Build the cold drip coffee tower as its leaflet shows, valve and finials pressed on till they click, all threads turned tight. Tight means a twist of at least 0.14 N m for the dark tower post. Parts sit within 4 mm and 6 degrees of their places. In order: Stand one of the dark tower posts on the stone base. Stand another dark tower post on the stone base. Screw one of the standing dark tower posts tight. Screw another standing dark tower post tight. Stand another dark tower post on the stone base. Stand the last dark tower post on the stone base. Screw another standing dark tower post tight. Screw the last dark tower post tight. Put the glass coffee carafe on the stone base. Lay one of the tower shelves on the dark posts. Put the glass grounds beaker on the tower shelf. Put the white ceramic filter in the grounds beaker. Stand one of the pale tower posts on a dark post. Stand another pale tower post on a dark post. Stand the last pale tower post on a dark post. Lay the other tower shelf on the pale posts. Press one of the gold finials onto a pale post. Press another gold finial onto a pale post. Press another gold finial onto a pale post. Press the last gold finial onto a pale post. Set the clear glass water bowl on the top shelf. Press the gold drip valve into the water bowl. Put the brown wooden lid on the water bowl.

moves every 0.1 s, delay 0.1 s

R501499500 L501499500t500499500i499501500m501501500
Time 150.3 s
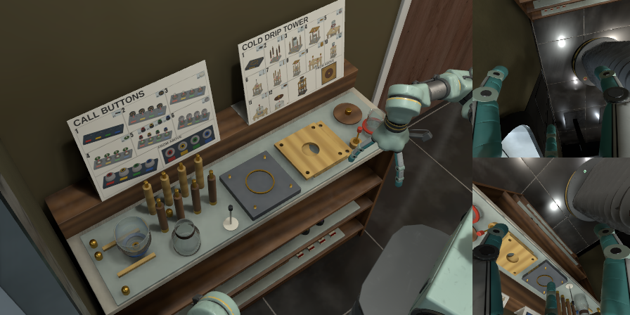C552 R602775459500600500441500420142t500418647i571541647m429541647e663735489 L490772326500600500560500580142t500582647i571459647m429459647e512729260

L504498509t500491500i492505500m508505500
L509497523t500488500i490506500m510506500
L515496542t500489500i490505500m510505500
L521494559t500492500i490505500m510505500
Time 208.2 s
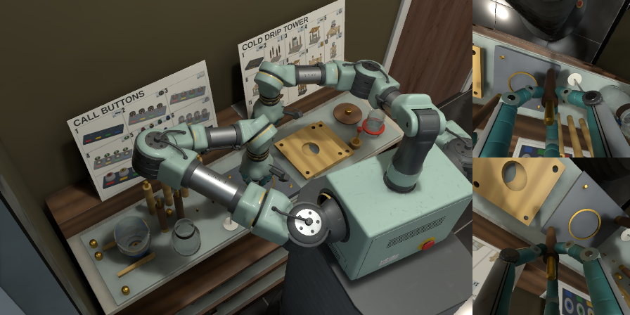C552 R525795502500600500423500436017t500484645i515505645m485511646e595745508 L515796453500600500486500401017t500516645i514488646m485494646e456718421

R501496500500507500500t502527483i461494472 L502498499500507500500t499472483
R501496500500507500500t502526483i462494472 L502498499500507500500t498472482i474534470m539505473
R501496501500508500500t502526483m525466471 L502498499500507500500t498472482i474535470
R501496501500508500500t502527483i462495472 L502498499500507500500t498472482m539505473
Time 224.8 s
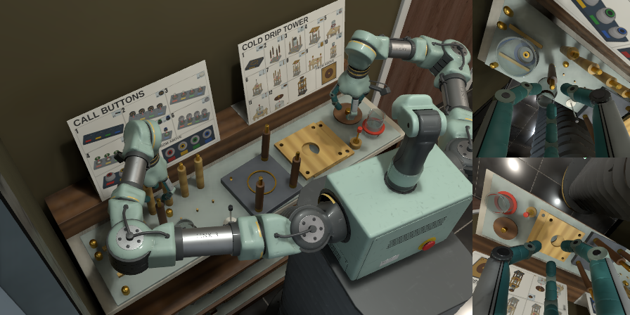C552 R586774508500600500415500447036t500474646i523513646m477513647e652735517 L446783438500600500488500599036t500526646i522487646m477487647e448727368

L502528500
L502529500
L501528500e499503504
L501527499
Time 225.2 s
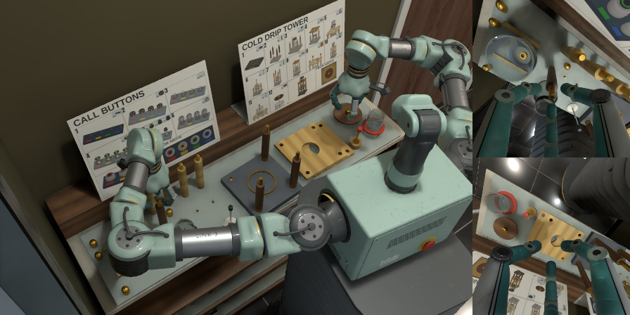C552 R586774508500600500415500447036t500474646i523513646m477513647e652735517 L446792439500600500488500599036t500526646i522487646m477487647e448730368

L501525499
L502517499
L502509499
hold
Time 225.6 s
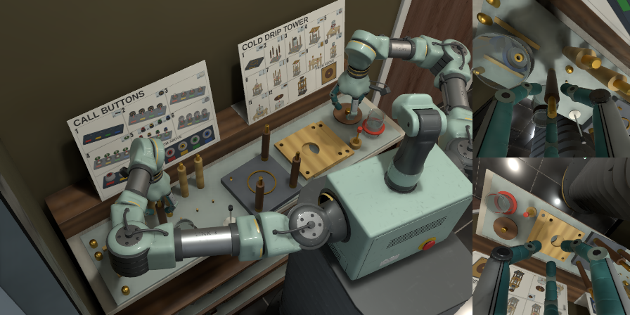C552 R586774508500600500415500447036t500474646i523513646m477513647e652735517 L446800439500600500488500599036t500526646i522487646m477487647e447731369

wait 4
L502498500
hold
hold
L502498500
hold
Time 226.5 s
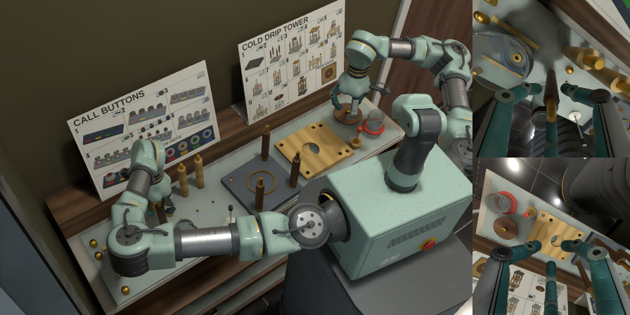C552 R586774508500600500415500447036t500474646i523513646m477513647e652735517 L447801439500600500488500599036t500526646i522487646m477487647e447731369

hold
Lt500493501i494504501m508504500
Lt500489501i491506501m511506500
Lt500489500i490506500
Lt500492497i489506495m511506495
Lt500483490i477513485m523513484
